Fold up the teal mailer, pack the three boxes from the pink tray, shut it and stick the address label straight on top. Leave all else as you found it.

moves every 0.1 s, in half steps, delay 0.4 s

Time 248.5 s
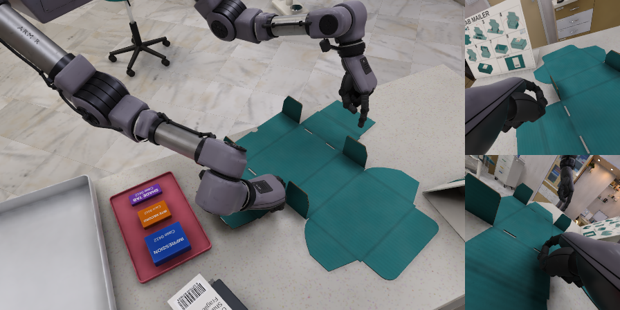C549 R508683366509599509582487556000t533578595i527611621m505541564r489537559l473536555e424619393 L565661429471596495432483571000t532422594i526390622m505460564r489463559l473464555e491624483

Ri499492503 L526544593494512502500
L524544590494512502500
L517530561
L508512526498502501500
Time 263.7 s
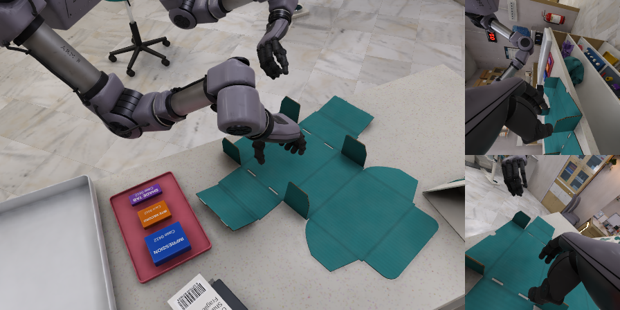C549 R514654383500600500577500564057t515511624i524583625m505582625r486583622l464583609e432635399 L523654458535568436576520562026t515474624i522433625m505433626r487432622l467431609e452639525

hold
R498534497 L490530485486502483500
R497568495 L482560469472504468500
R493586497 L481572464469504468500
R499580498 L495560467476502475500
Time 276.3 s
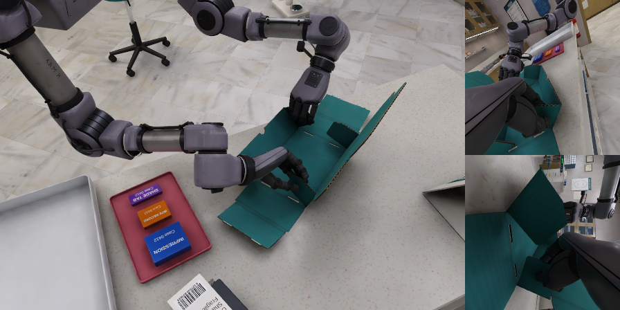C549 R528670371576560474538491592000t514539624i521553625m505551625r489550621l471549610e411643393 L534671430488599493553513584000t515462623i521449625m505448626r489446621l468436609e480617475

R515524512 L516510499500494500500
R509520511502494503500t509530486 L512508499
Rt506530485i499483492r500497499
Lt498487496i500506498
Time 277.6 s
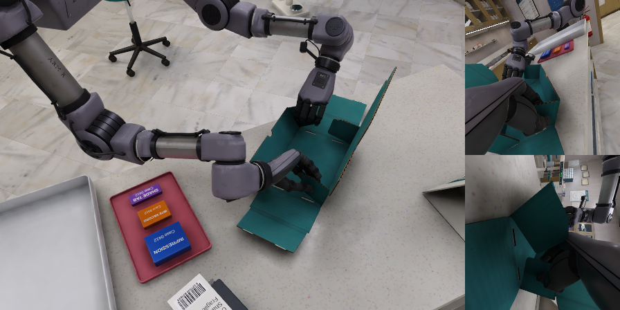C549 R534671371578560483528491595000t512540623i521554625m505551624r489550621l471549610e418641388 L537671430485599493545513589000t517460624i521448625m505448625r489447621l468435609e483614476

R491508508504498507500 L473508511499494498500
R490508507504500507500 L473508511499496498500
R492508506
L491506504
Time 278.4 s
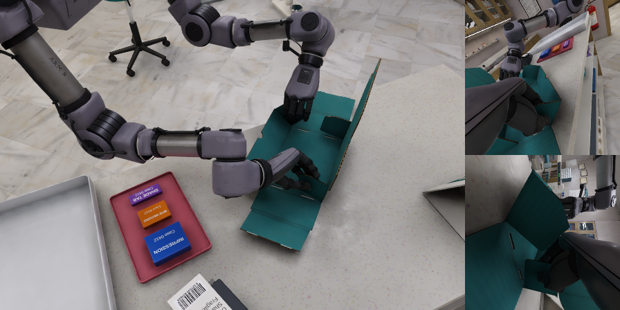C549 R533672373575565484529489595000t511540623i521553625m505552625r489551622l471549610e418641389 L530672433491599490540513591000t516460623i521447625m505448625r489449620l468435609e470627479

R493514497502504499500 L496506501
R491516494 L501506497
R493518493500504500500 L507506493502502499500
R494518492500504500500t508528487i499484493m500491495 L514506488502504499500
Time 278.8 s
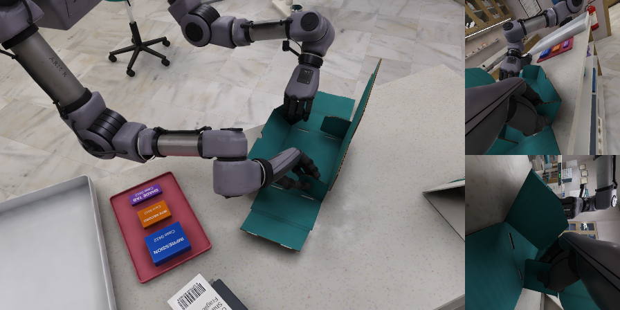C549 R533672373574565484529490595000t511540623i521554625m505552625r489551622l471549610e418641389 L530672433491599490540513591000t516460623i521447625m505448625r489449620l468435609e470627479

R494518492500504500500 L516506487500504500500r500503499
R496518491 L517510486501506502500
R497514495499502503500 L514514486501506502500
L514518486501504504500
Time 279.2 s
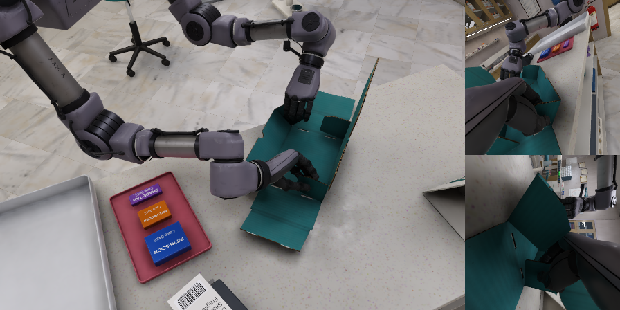C549 R532672372576563482531489594000t511541623i521553625m505552625r489552622l471549610e417641389 L531671432491599491541512590000t516459623i521447625m505448625r489448621l468435609e472625478

R496514501 L512522485501504504500t503472486i499515493m500509496
L512526485501504504500
L507530486501502504500
L502526489
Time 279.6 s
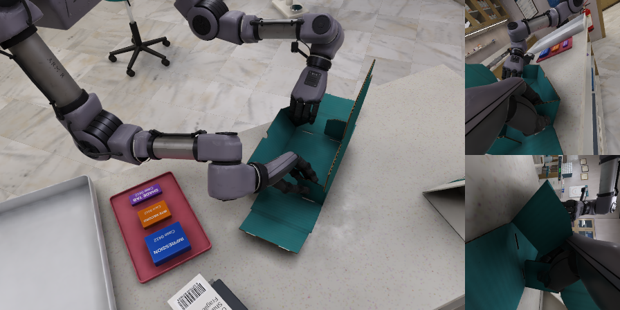C549 R532673370576562480533490594000t511541623i521553625m505552625r489552622l471549610e416641389 L534672430490599492544512589000t516460623i521448625m505448625r489448621l468435609e477621476

L499520491
hold
hold
R497512499504502507500 L497512495499498498500t500479491i499512495m500507497r500502499
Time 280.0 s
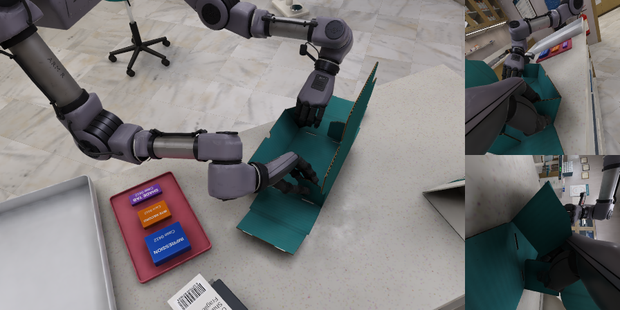C549 R532673370575563480533490594000t512541623i521554625m505552625r489551621l471549610e416641389 L538673428486599493547513587000t519459623i521448625m505448625r489448621l468435609e485611474

R499510498506504513500 L495508496499498496500t500493498i500504499m500503499r500501500
R501508497507504514500t508528487i499482492 L496502498t500501500i500499500m500500499r500500499
R504508495507506514500 L494498499498500497500m500500499r500499500l500499500
R504508495506506513500 L491492504490500485500m500499500l500498500
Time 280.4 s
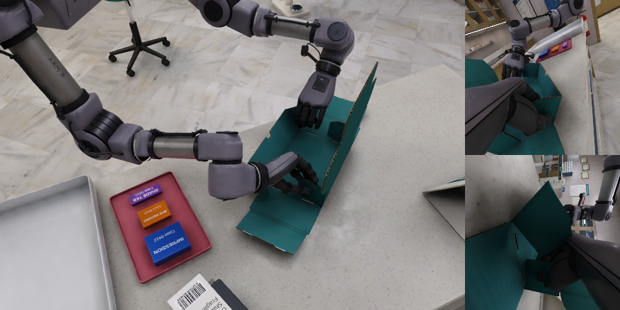C549 R532673370575563480534490594000t512541623i521554626m505552625r489551621l471549610e417641389 L538673429486599493547513587000t519459623i521448625m505448626r489448621l468435609e485612474

R502508496506504513500 L484488508481498472500t500499499i500499500m500499500r500499500
R501510497506504513500 L474490512477498465500t500501499i500497500m500497500r500497500l499497500
R502510496507504514500 L474492515472498458500t499506500i501492500m500492500r500495500l499494500
R504510495506504513500 L475492517469498453500t497508500i501492500m500492500r499492500l499494500
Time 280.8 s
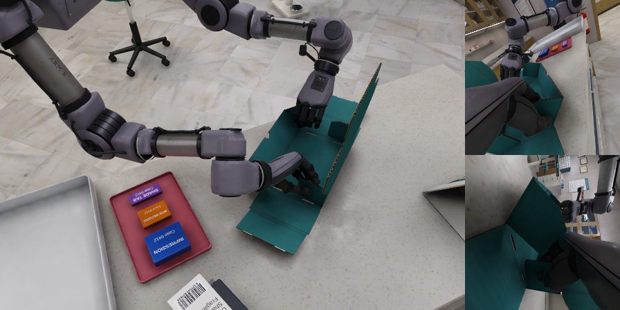C549 R533672369568570480539489592000t512541623i521554626m505553625r489551622l471549610e420640389 L537672428490599492548512587002t519463624i521447625m505447625r489446621l468435609e480618475

R499512496504504509500t508527487r501493497 L475498517467498450500t497506501m500494500
L476504514468500452500t498502501l500500501
L477508513467500450500t499499501
L483506511473500456500l501502500
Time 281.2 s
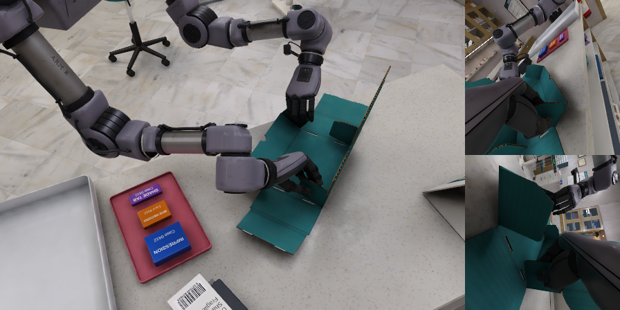C549 R533671369563576481542488590000t512541623i521554626m505553625r489552622l471549610e423639388 L534670430518595474550514585010t518466624i521441625m505441625r488442621l467430609e460634482

L490504507485500474500l501503500
hold
L500500500l501503500
hold
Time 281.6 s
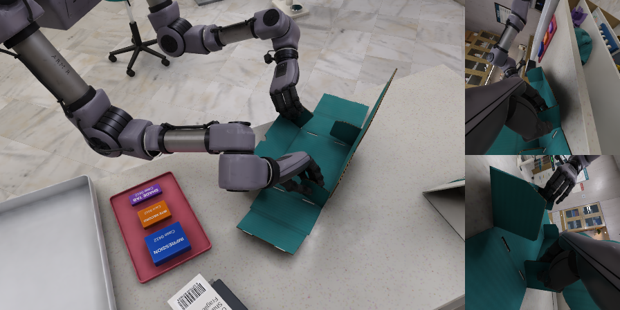C549 R533671369561577481543488589000t512541623i521554626m505553625r489552622l471549610e423639389 L530669432549574454555515582018t516470625i522438625m505437625r488437621l467428610e443642491

Ll501503500
hold
L497502499l501503500
L497504499
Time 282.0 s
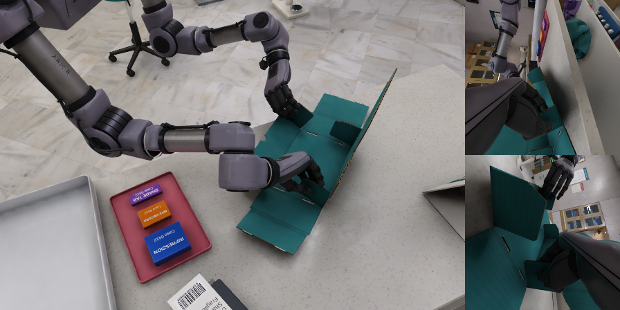C549 R533671369561577481543488589000t512541623i521554626m505553625r489552622l471549610e423639389 L530669433554568451556514582017t515469625i522438625m505437625r488437621l468432609e442643492

hold
L497502499
hold
Lt500498500m500501500l500502500
L498500501t500494500i500503501m500504500r500503500l501505500
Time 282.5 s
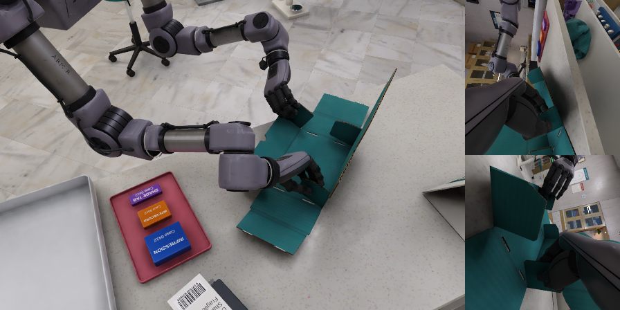C549 R533671369561577481543488589000t512541623i521554626m505553625r489552622l471549610e423639389 L530670433554568451556514582017t515469625i522438625m505437625r488437621l468436610e441643492

Lt500494500i500504501m500505500r500504500l501506500
Lt500494500i500505500m500505500r500504500l501506500
Lt500494499i499507499m500505499r500504500l501506500
Lt500499499i499507499m500505499r500504500l501506500
Li499506500m500505500r500504500l500501500
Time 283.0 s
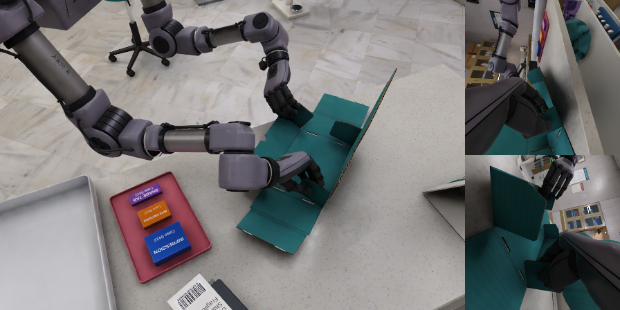C549 R533671369561577481543488589000t512541623i521554626m505553625r489552622l471549610e423639389 L530670433554568451556514582010t515465625i522440626m505440626r488439621l469440610e441643492

Lm500504501r500504500
Lt500491497i500503498m500500499r501506500l500502499
Rt507526488r501492496 Lt502480493i499508496m500502498r501506500
Lt503475490i499510495m500503497
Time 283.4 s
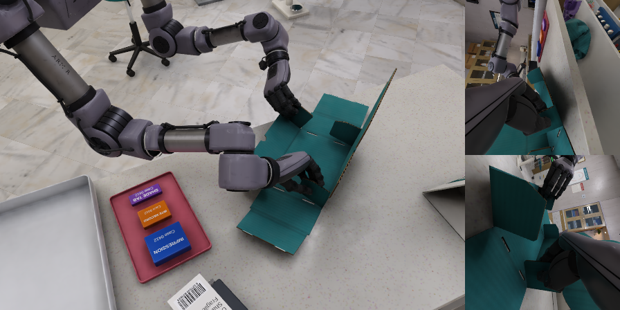C549 R533671369561577481543488589000t512541623i521554626m505553625r489552622l471549610e423639389 L530670433554568451556514582002t515463625i521447625m505446625r488444621l470446610e441643492

L501498494504500509500t503478491m500504498r500504498
R499514496 L505494489512502521500i499511495r500505498
R501514494502498503500 L507490486517502529500t503476490i499513494m500505498
R498514494502496503500 L508490483517500532500t503473488i499514493m500505497r500505498
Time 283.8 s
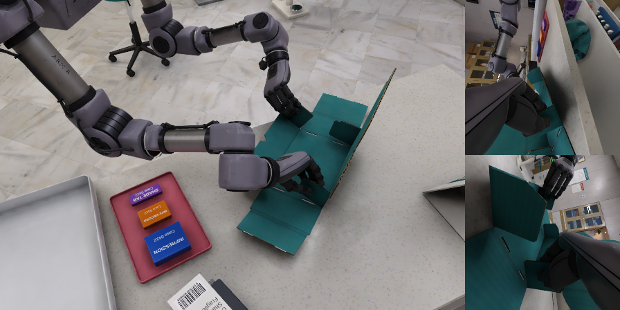C549 R533671369561577481543488589000t512541623i521554626m505553625r489552622l471549610e423639389 L530670433554568451556514582000t515461624i521448625m505447624r489448622l471447609e441643492

R497516495499494503500 L508492483517500532500t504470486i499516493m500506497r500506497
R496514498501494502500 L508494487517500532500t504470485i499516492
R496514498502496503500 L510496486515500533500
R496514498502496503500r500494497 L509496484516498535500r500505498
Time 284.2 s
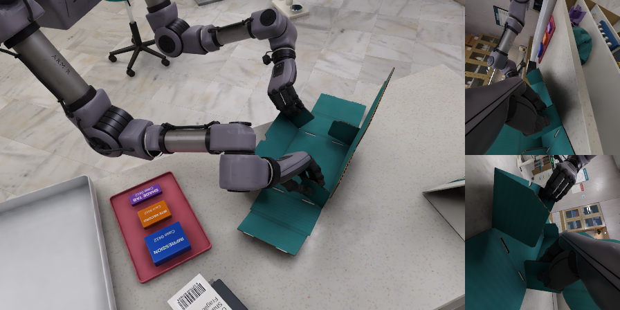C549 R534671369561577482542488590000t512541623i521554626m505553625r489551622l471549610e423639388 L530669431543580457555515582000t515461624i521448625m505448624r489449622l471447609e447641488

R496514498502494503500 L509498484517498532500
R493514497502494503500 L506502484516500528500
R493514497501494502500 L507504481518500527500
R493516497499494503500 L505508482518498527500
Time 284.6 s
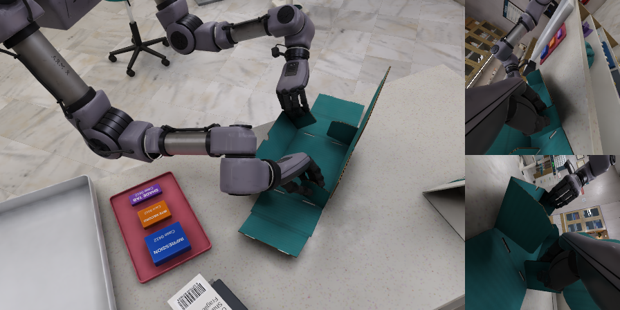C549 R534671368562577483539488591000t512541623i521554626m505553625r489551621l471549610e424638387 L532668429523592467551518584000t515461624i521448625m505448624r489449622l471448609e458636483

R493516497499494503500 L505512482516498528500
R493514497501494502500 L503514483513500527500
R494514499501492502500 L503518486514500529500
R493514497502492503500 L500524486514498529500t505470485i499514493m500504498r500506497
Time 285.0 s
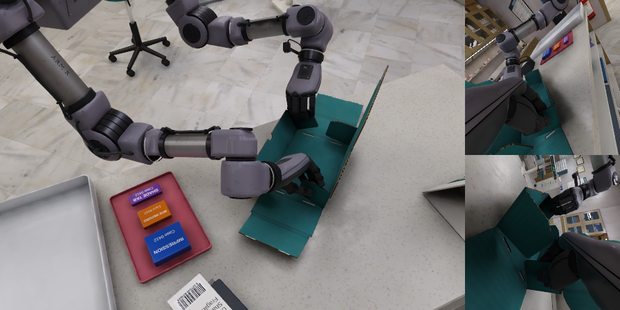C549 R533672368563576486536488593000t512541623i521554626m505552624r489551621l471549610e424638385 L534667428505598480547516587000t515461624i521449625m505448624r489449622l471447609e468628478

R490518499499494496500 L495524489512498521500
R486522500494496487500 L484522494t505469485m500505497r500505498
R479524502492498481500 L478520496502500503500
R482524502493498478500 L476522497
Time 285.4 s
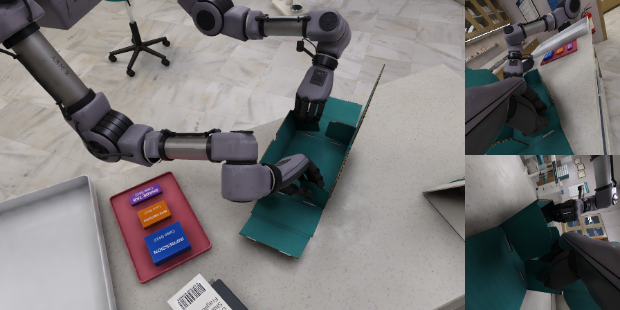C549 R533672368564576488531488594000t512541623i521554626m505552624r489551621l471549610e424637383 L537668425484598491544515589000t514461624i521449624m505448624r489448622l471446609e483613473

R486520500494498484500
hold
hold
hold
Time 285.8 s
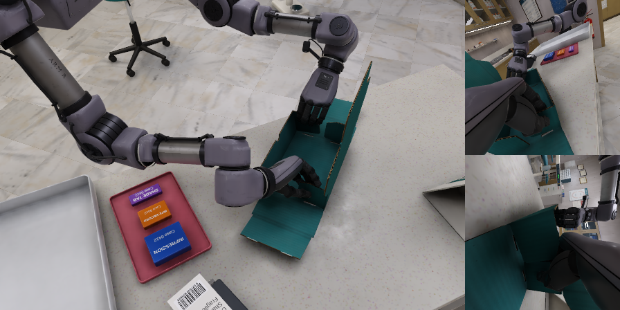C549 R532673368575565486528489596000t512541623i521554626m505552624r489551621l471549610e418640384 L537668425482598494544514589000t514460624i521449624m505448623r489448622l470446609e485610472

hold
hold
R491512504496506498500 L489520498502502503500
R492514506491514494500 L493520500502504503500
R493514507490518492500 L496518501501506504500
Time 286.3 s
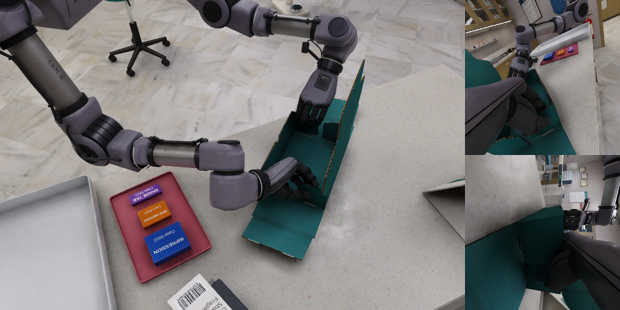C549 R532673368577562485527490596000t512541623i521554626m505552625r489551621l471549610e417640384 L536668424481598494544514589000t515460623i521448624m505448624r489448622l470446609e484611472

R490514507488518493500 L497518502501504504500
R489516512483518489500 L491516508
R486518519478518486500 L484516513501498502500t504472486i499517492m500507497
R484518523485512488500 L479518519501496502500
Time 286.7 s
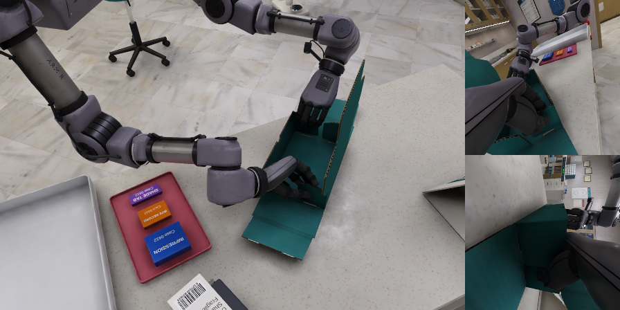C549 R532673368578558475535493594000t512541623i521553625m505552625r489552622l471549610e414642389 L537669424480598496546514588000t515459623i521448625m505447624r489448622l471446609e488604471

R481520525490504492500t506529486m500492496r500496498 L478520522501496502500
L479520516
L482520512501498502500
R486522512
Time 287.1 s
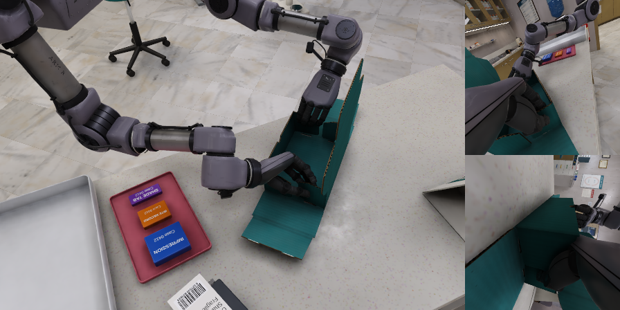C549 R532673369578549461544500590000t512540623i521553625m505552625r489551621l471549610e412644398 L537668425479598496546514588000t515459623i521447625m505447624r489448622l471447609e489604472

hold
hold
R484520506498502494500 L486516507502502499500t503475488i499516493m500506497
R486518500498504494500 L488514503t501488496i499507498m500503499r500502499
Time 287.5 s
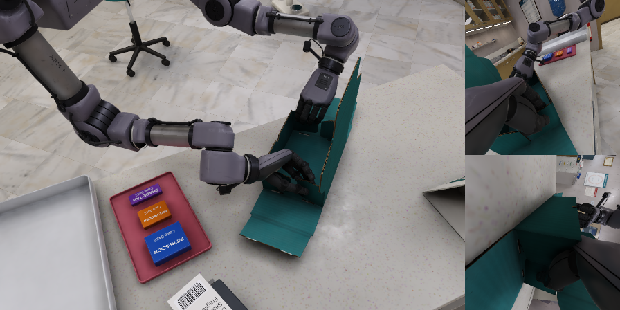C549 R532673370578548459545502589000t512540623i521553625m505552625r489551621l471549610e410644402 L537669426479598495544514589000t515458623i521446625m505447624r489449622l471448609e485610473

R487516494497504495500 L490512499502502496500t500501500i500501500m500499500r500499500
R489516491497502495500 L491510497501502494500i500499500l500499500
L493506493499502496500t500501500m500499500r500499500
R491514497496500493500 L497498492499502496500t500499500m500501500
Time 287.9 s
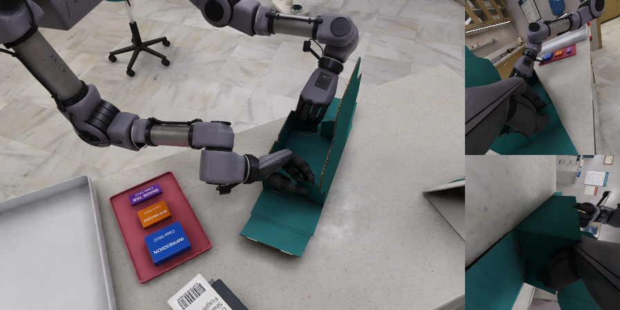C549 R531673370577548458547501588000t512540623i521553625m505552625r489551621l471549610e410644402 L536669426480598495545514588000t515459623i521446625m505447624r489449622l471448609e485610473

L500476493497500488500t500499500i500499500m500499500r500499500l500498500
L496456493491496479500t500503499i500496500m500496500r500495500l499495500
L494448494489494476500t500508500i501492500m500491501r499493499l498492500
L499450503491494479500t500503500i500498500m500498501r500495500l499496500
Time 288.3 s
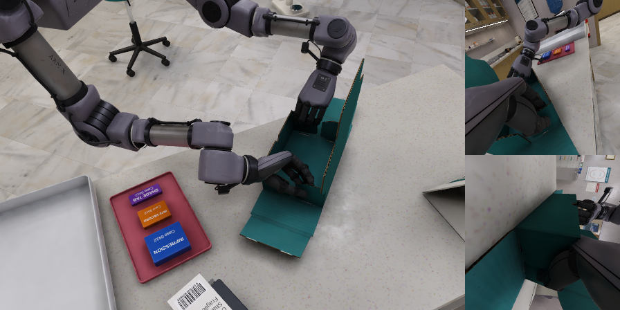C549 R531673368576548456549502587000t512540623i521552625m505552625r489552621l471549610e411644402 L537669425484599496547512588002t515462624i521445625m505446624r489447622l471447609e484610472

L517470525496490491500t500503501i500498500m500497501r500495500l499495500
L532490548502484499500t500504500i500496500m500495500r499493500l499494500
L541500562504480502500t500508500i501491500m500491500r499491500l498491501
L542500559504482502500t500511500i501489500m500489500r499491500l498490501
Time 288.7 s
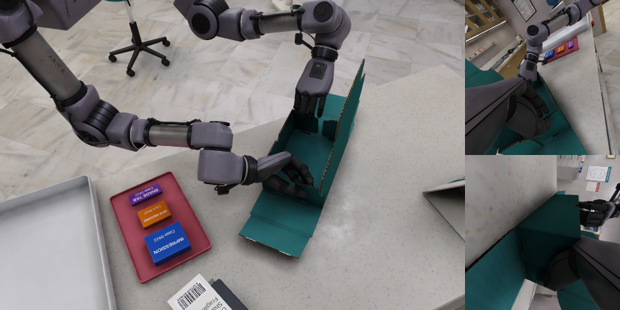C549 R530673368576548456549502587000t512540624i521552625m505552625r489551621l471549610e410644401 L537658424500599489545510589013t515467624i522439625m505440625r488441622l469440609e475619472

L540500557505482504500t500512500i501489500m500489500r499490500l498490500
L540500557505480504500t500512500i501489500m500489500r499489500l498490500
L543500560506480501500t500511500i501489500m500489500r499488500l498491500
L540502560506482501500t500511500i501490500m500489500r499489500l498489500
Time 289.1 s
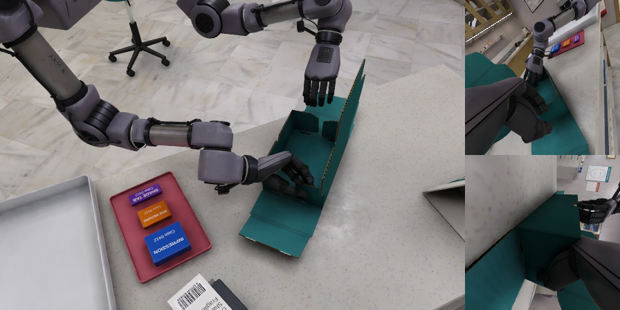C549 R531673368576548456549502587000t512540624i521552625m505552625r489551621l471549610e410644401 L546657435501600491534508594028t515474624i522432625m505432625r487432622l467431610e479620480

L538506557504480502500t500511500i501490500m500489500r499489500l498490499
L537512559504480502500t500511500i501490500m500489500r499489500l498491498
L533522560506482501500t500511500i501489500m500489500r499489500l498492497
L528530560504484499500t500511500i501490500m500489500r499490500l498491497
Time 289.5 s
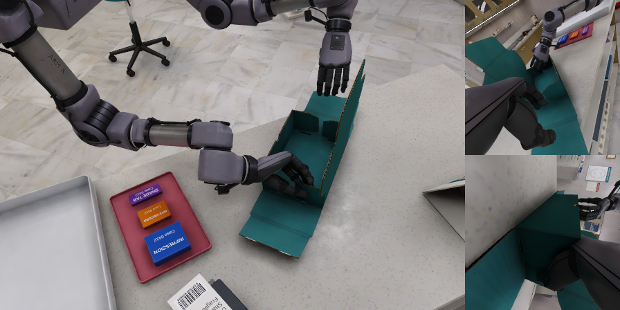C549 R531673368576548456549502587000t512540624i521552625m505552625r489551621l471549610e410644401 L554656446501600494522505597053t515487624i524419625m505419625r486419622l465419610e483618486

L524536558502486499500t500511500i501489500m500489500r499491500l498491496
L523538557502486499500t500509499m500491500r499492500l498492496
L523538557504486499500t500506499i500495499r499494500
L521536553504486499500i500497499l500498499
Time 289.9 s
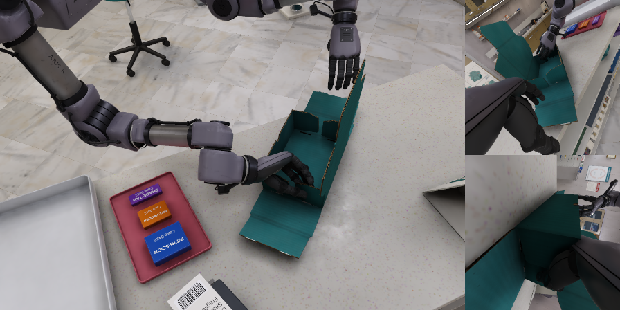C549 R531673368576548456549502587000t512540624i521552625m505552625r489551621l471549610e410644401 L563660461500600498506502600085t515503624i525403626m505403625r485403622l462405607e488616495

L513522534
Li500499500
hold
L496502501
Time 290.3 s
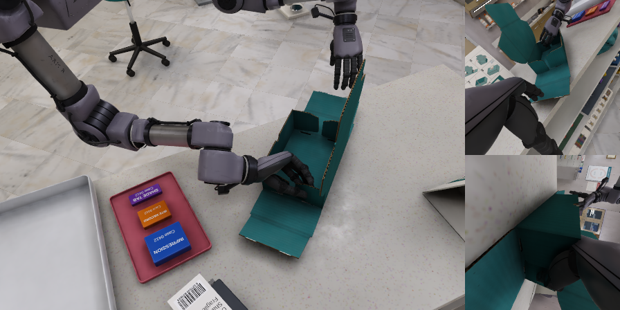C549 R531673368576548456549502587000t512540624i521552625m505552625r489551621l471549610e410644401 L568668472500600500496500600096t515512623i526395624m505394625r484394622l460398603e491614501

hold
hold
L496502501
hold
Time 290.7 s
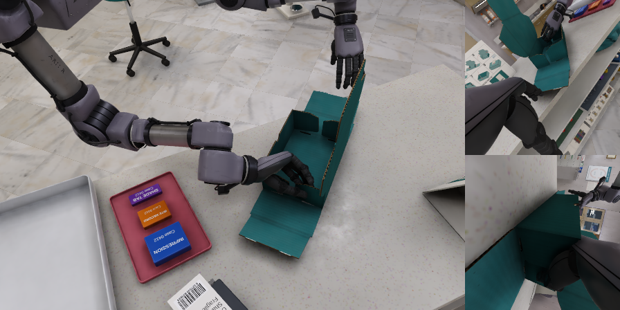C549 R531673368576548456549502587000t512540624i521552625m505552625r489551621l471549610e410644401 L569669474500600500495500600096t515513623i526394624m505394625r484394622l460398603e491613502

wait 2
R494516502495498489500
R494514502494498487500t507530485i499485493 L495502503
R493516507493496490500 L488502511500498500500
R491518516496494491500 L480502521500496500500
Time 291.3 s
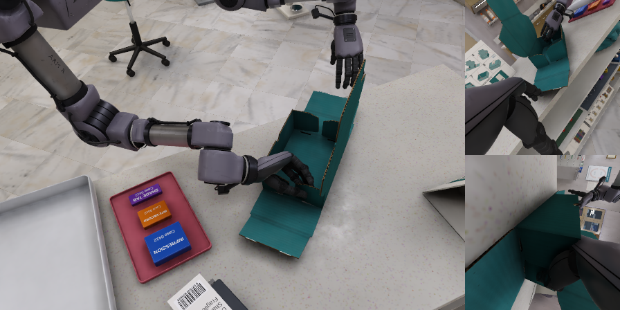C549 R531673368576548456549502587000t512540624i521552625m505552625r489551621l471549610e410644401 L569669474500600500495500600096t515513623i526394624m505394625r484394622l460398603e491613502

R489518519496492491500 L477502523500494500500
R489518519496492491500 L478502524
R488518522497492492500 L476502526501496502500
R489520524 L478502524499496503500
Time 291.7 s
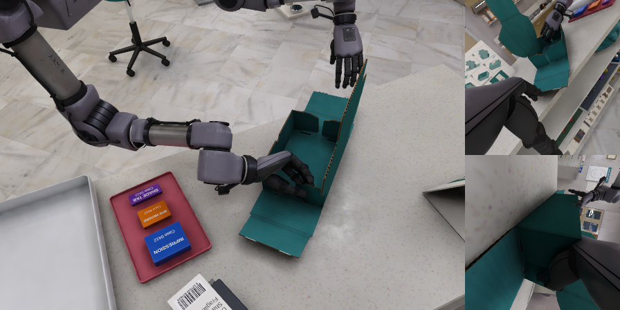C549 R531672369577546456549502587000t512540623i521552625m505552625r489552621l471549610e410644402 L568669475500600500494500600096t515512623i526394624m505394625r484394622l460398603e489617504

R489520517496496493500 L482502517
R491518508 L491502508500498500500
R491518504498498494500
hold
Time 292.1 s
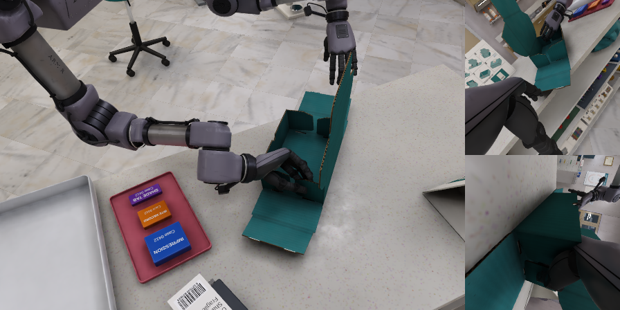C549 R531672372579545459545501589000t512540624i521552625m505552625r489552621l471549610e409644403 L564669480500600500491500600096t515512623i526394624m505394625r484394622l460398603e484622509

hold
R490518507
hold
R492518506498498497500
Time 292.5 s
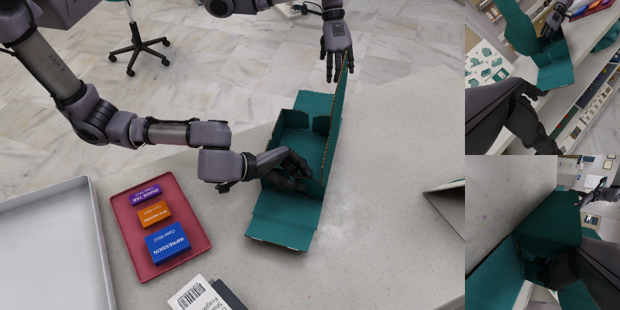C549 R531672372580545460544502590000t512540623i521552625m505552625r489552621l471549610e409644403 L563669481500600500489500599096t515513623i526394624m505394625r484394622l460398603e483623510

R492520506499498498500
R493520504500500500500
R492520503501500502500
R491518504500498500500
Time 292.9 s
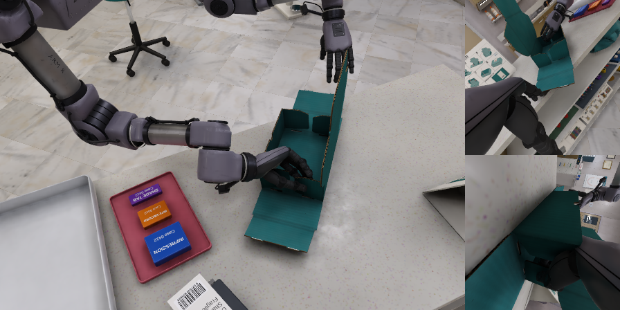C549 R531673372579546460544502590000t512540623i521552625m505552625r489552621l471549610e410644403 L563669481500600500489500599096t515512623i526394624m505394625r484394622l460398603e483623510

hold
hold
hold
Rt506525489i499487494m500493497r500497499
